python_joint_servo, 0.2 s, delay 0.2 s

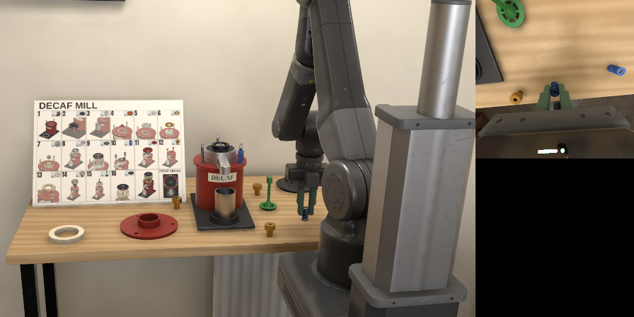R joints -10 37 116 0 27 13, 404 -6 57, 0 0 -100, -5 -100 0, 17. Torso joints 491. Base. Camera -926 435 652, 93 -18 -32, -18 -98 3
arm.servo_j([-0.175, 0.645, 2.027, -0.001, 0.471, 0.223])
arm.gripper.move(0.017)
torso.move(0.491)
base.move(0.000, 0.000, 0.000)

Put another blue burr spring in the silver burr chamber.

arm.servo_j([-0.324, 0.529, 1.873, -0.001, 0.733, 0.591])
arm.gripper.move(0.011)
